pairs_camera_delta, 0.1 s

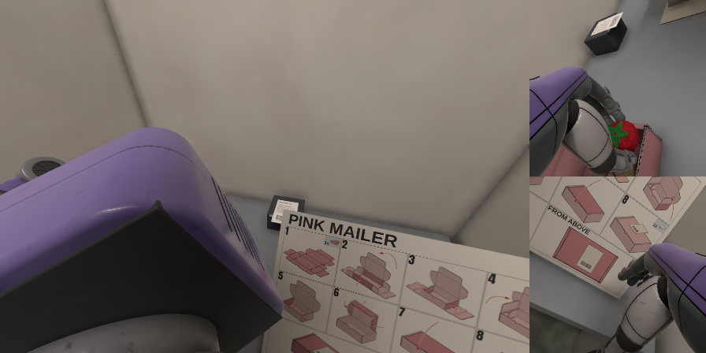R 320 365 125, -1 86 51, 36 -47 81, 96, tips 15 -12 123, 21 104 125, 4 107 125, -13 107 122. L -338 149 482, 3 85 53, -91 25 -33, 36, tips 15 -18 124, 21 -70 125, 4 -70 125, -12 -65 122. Base. Head 66 31. Camera 494, 0 -85 -52

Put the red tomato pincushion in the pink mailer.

R: position x=+0 y=+0 z=+0 thumb thumb_x=+0 thumb_y=+0 thumb_z=+1 index index_x=+0 index_y=+1 index_z=+0 middle middle_x=+0 middle_y=+0 middle_z=+0 ring ring_x=+0 ring_y=+0 ring_z=+0 | L: position x=-16 y=-5 z=+8 rotation rx=+0.0 ry=-7.7 rz=-4.7 grip=-15 thumb thumb_x=+2 thumb_y=-17 thumb_z=-3 index index_x=-1 index_y=+10 index_z=-2 middle middle_x=+1 middle_y=+6 middle_z=-2 ring ring_x=+0 ring_y=-1 ring_z=+0 | base forward=+0 left=+0 turn_left=+0.0
